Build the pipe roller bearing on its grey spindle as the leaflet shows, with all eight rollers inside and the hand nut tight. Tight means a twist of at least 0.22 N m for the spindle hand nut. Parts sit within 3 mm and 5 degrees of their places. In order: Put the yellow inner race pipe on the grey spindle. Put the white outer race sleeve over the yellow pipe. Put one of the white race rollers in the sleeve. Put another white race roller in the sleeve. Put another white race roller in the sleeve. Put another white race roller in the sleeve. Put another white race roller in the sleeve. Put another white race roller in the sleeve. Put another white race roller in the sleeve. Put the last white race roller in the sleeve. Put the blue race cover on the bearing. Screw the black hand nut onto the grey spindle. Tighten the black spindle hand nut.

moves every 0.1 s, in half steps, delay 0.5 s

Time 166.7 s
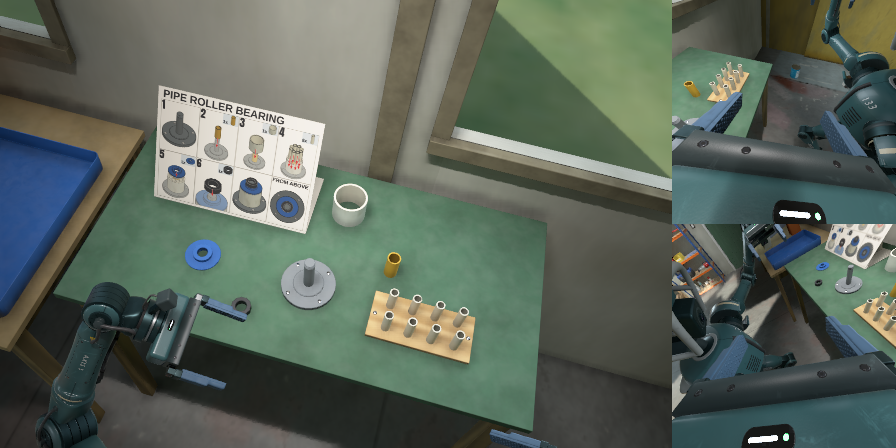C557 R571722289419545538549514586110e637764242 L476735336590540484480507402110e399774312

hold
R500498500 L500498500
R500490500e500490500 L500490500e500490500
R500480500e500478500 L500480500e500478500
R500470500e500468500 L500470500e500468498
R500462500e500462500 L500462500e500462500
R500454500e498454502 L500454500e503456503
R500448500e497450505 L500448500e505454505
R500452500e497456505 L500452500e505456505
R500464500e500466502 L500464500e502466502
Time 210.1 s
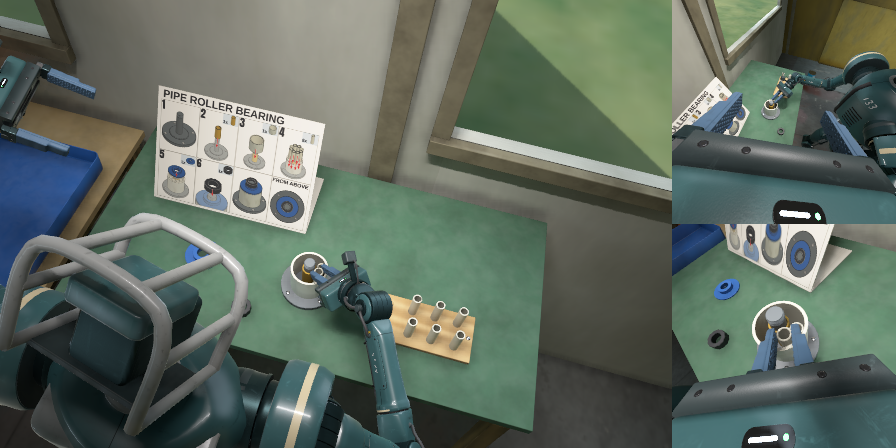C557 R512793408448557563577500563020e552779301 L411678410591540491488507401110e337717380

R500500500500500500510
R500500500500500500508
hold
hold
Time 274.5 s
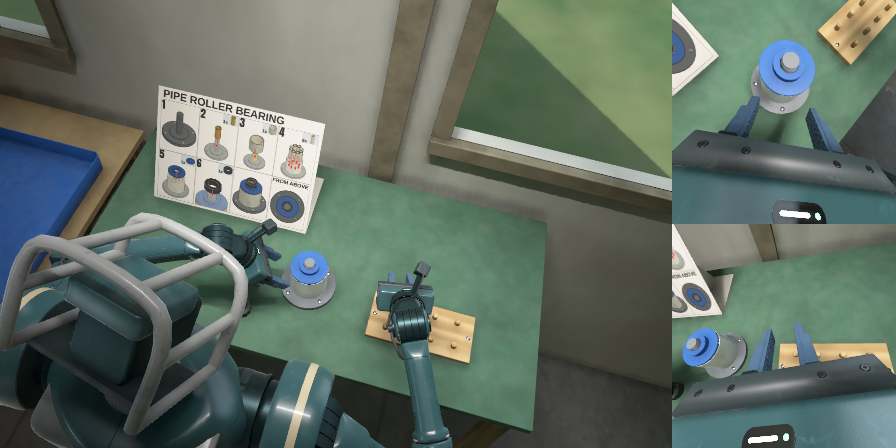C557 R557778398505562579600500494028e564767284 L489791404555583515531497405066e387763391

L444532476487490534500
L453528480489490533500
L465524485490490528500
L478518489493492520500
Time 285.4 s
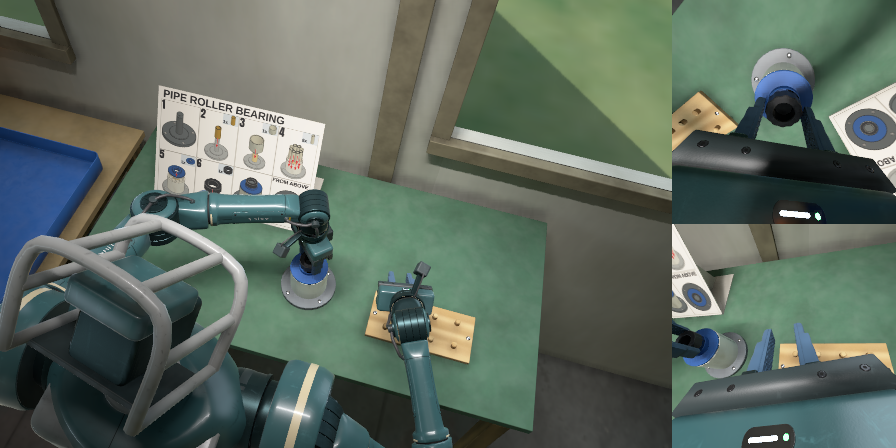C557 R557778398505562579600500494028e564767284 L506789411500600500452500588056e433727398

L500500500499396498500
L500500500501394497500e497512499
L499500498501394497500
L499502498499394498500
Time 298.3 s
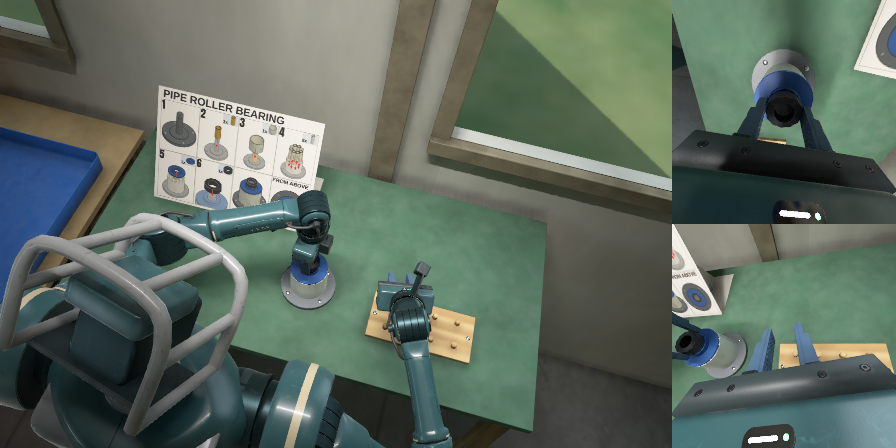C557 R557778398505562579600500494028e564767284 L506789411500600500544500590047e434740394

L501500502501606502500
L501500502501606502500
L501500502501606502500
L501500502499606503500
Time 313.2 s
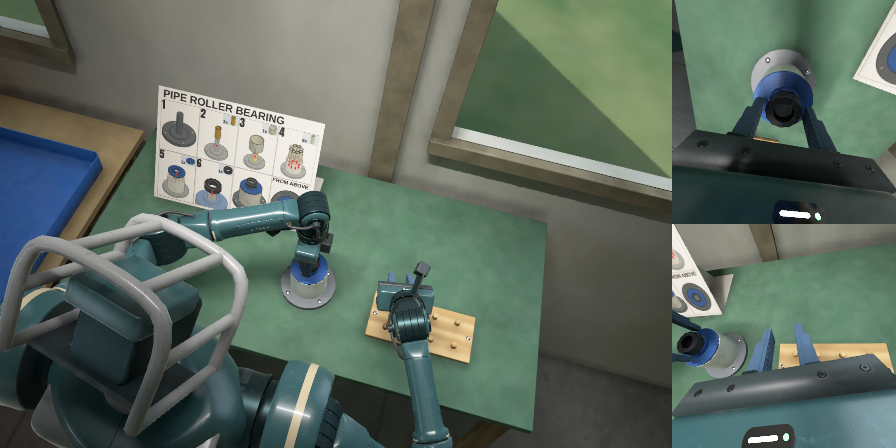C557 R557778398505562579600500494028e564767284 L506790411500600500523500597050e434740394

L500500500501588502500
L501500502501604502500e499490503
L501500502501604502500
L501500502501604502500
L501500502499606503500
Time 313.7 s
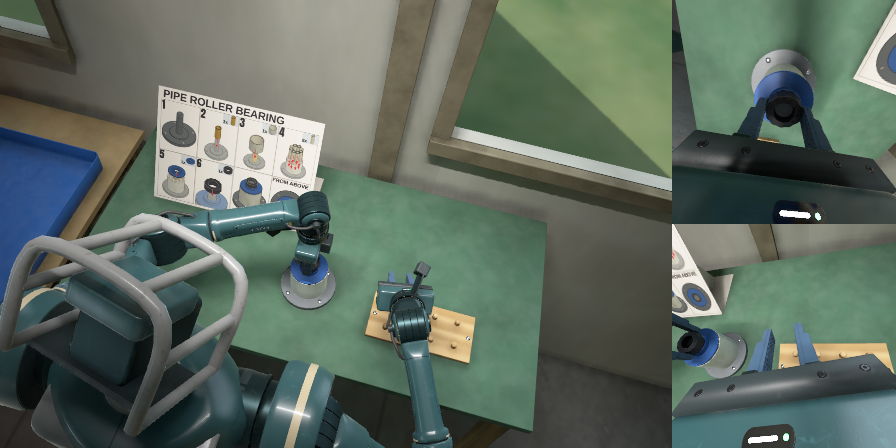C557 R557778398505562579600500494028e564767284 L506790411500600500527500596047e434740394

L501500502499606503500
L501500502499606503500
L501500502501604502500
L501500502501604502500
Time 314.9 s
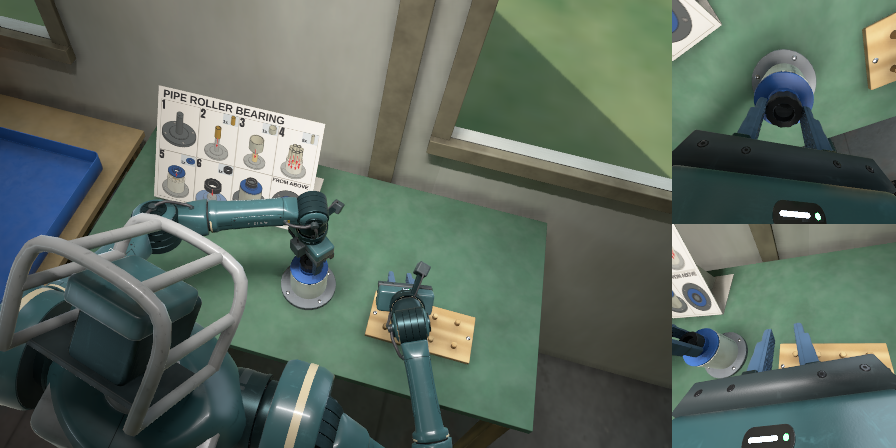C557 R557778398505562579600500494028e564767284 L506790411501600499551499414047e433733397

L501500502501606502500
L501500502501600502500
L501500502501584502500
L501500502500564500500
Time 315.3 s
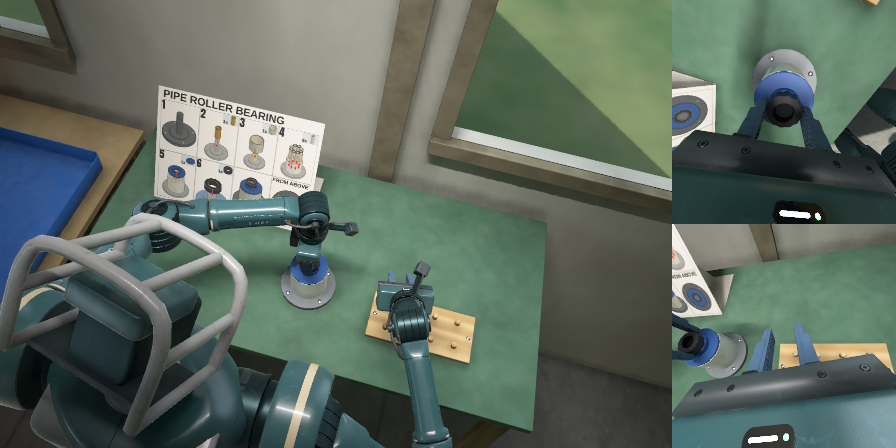C557 R557778398505562579600500494028e564767284 L506790411500600499476499403047e433732397

L501500502500556500500
L501500502501554502500
L501500502499554503500
L501500502499554503500
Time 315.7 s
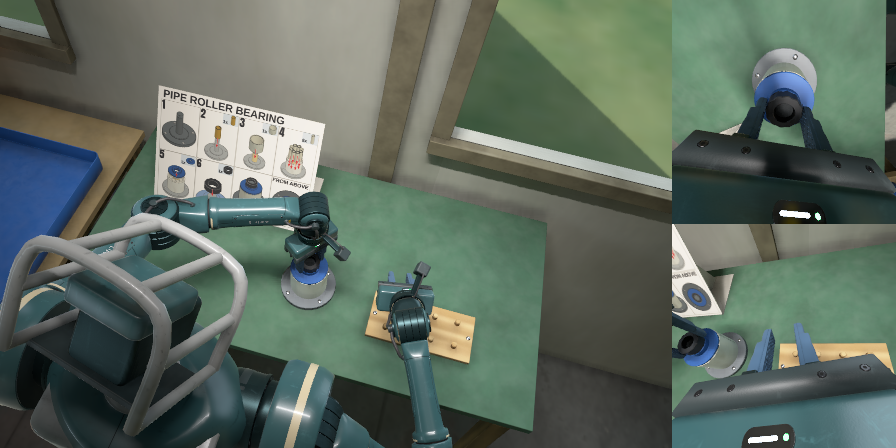C557 R557778398505562579600500494028e564767284 L506790411500600500416500446047e433730397

L501500502501554502500
L501500502501554502500
L500500500500556500500
L500500500498552501500
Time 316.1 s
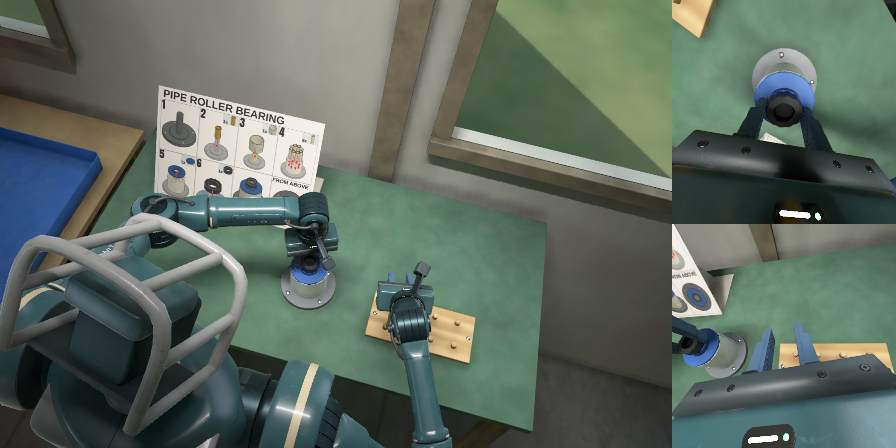C557 R557778398505562579600500494028e564767284 L506790411500600500401500486047e433729398

L500500500500496500500
hold
hold
hold
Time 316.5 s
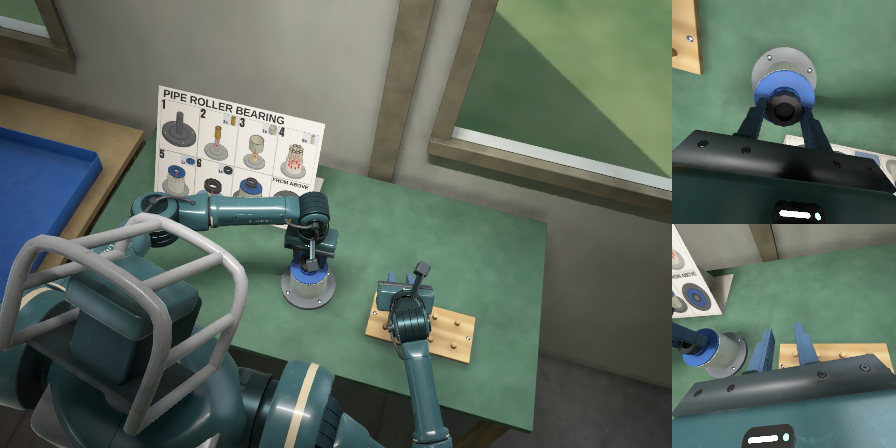C557 R557778398505562579600500494028e564767284 L506790411500600500403500525047e433728398

hold
L500500500500504500500
L500500500500510500500
L500500500500512500500
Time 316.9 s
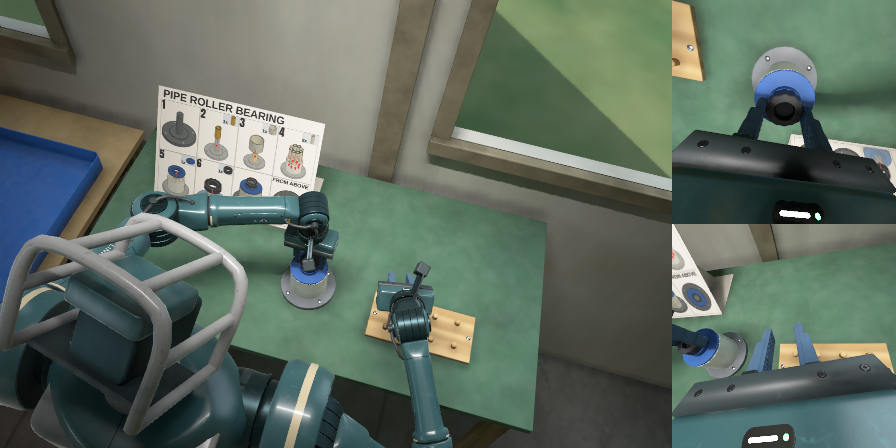C557 R557778398505562579600500494028e564767284 L507790411501600500404501528047e433728398

hold
hold
L500500500500504500510
hold
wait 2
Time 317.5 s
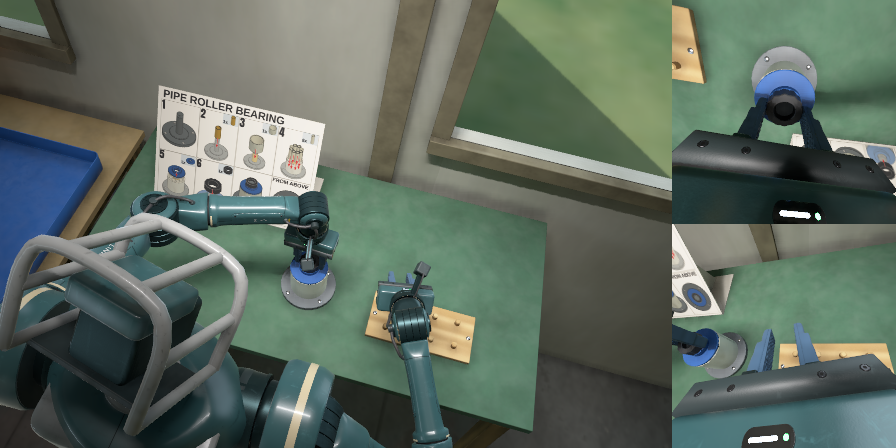C557 R557778398505562579600500494028e564767284 L507790411501600500405501531047e433728398

L499496498
L499478498
L496460500500500500523
L478448496502500492500
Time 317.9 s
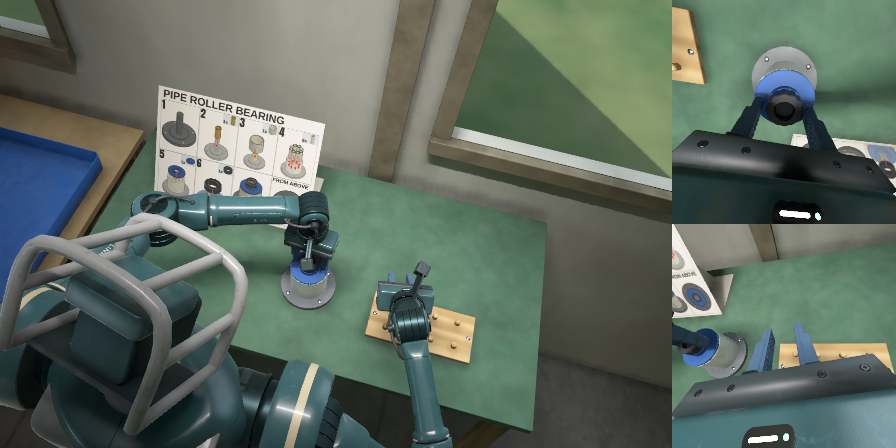C557 R557778398505562579600500494028e564767284 L507790411501600500405501533057e433728398

L456448490503500485500
L432458484505500477500
L420472482506500474500
L416478479505500472500
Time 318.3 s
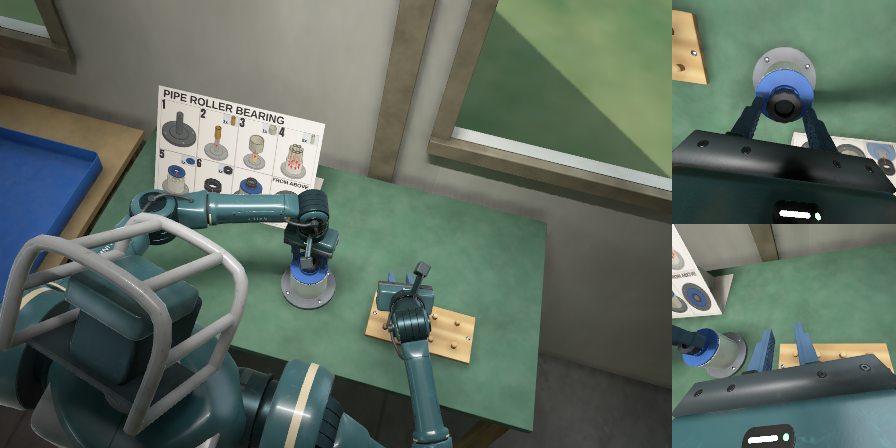C557 R557778398505562579600500494028e564767284 L506787411501600500406501533057e433727398

L422480481505500472500
L437484484504502478500
L455488488501502486500
L478494494501500493500
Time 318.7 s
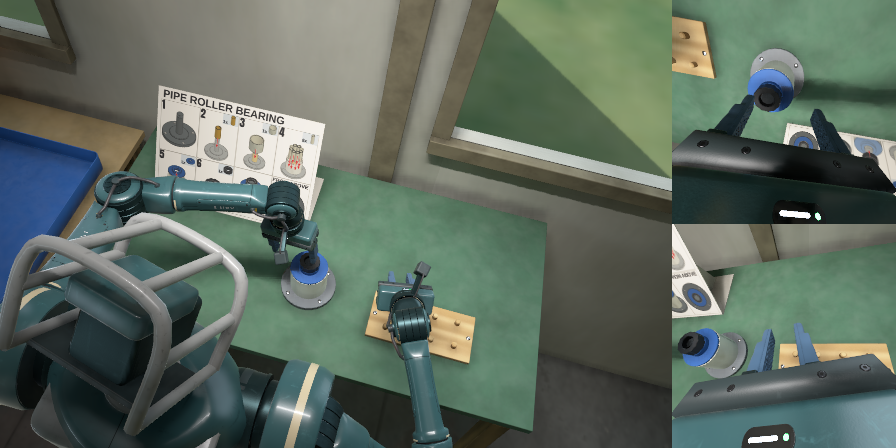C557 R557778398505562579600500494028e564767284 L496777409514599504406512533080e417723405

hold
L500502500
hold
hold
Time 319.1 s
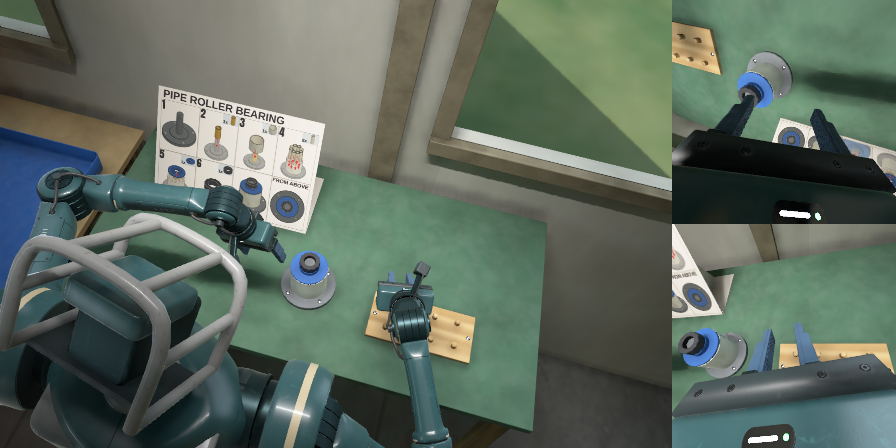C557 R557778398505562579600500494028e564767284 L481773406531595508410527534080e390725407

hold
hold
hold
hold
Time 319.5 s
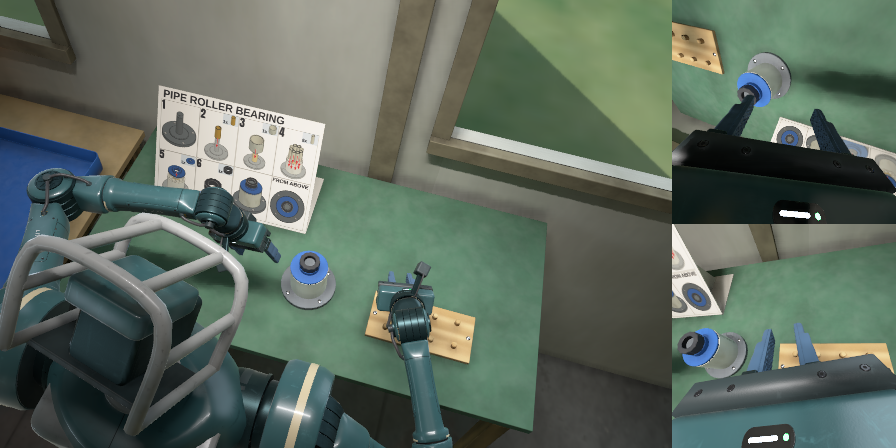C557 R557778398505562578600500494028e564767284 L479772405534594508411529534080e386725407

hold
hold
hold
hold
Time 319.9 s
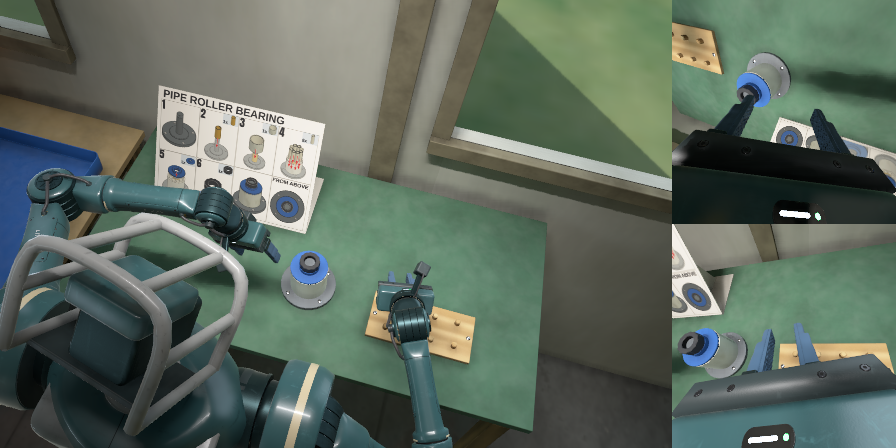C557 R557778398505562579600500494028e564767284 L479773405534594508411529534080e386725407

hold
hold
hold
hold
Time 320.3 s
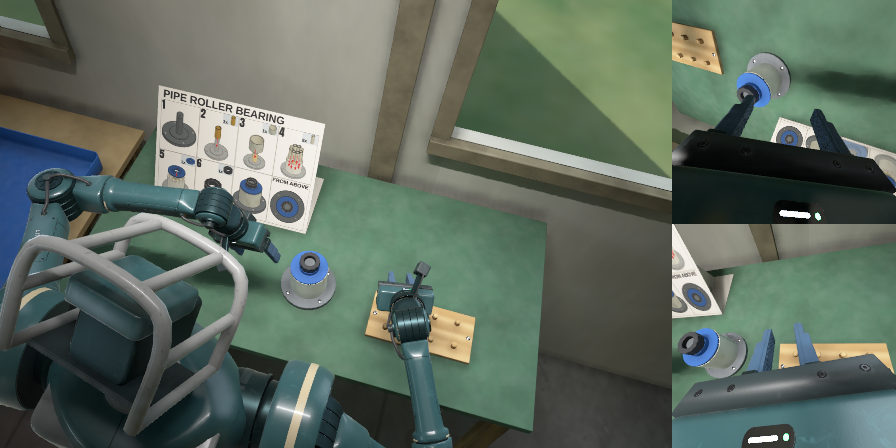C557 R557778398505562579600500494028e564767284 L479773405534594508411529534080e386725407

done
